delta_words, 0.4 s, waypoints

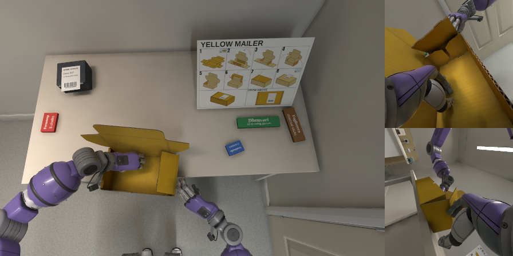R -10 871 66, -35 47 81, -72 -69 10, 60, tips 15 9 125, 21 83 126, 4 85 125, -13 85 121. L -219 905 141, -1 100 6, -99 0 -17, 11, tips 15 -35 122, 21 -59 123, 4 -63 124, -12 -66 122. Base. Camera 1721, 1 95 32, 100 -1 0

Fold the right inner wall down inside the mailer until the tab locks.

R left 7 up 28 away 3 tipnear 3 ccw 3 tipleft 1 open 1t500501500i500502499m501500500r500500500 L left 3 down 14 near 1 tipleft 1 open 9t501506502i500494502m500499500r500501500 B500500500
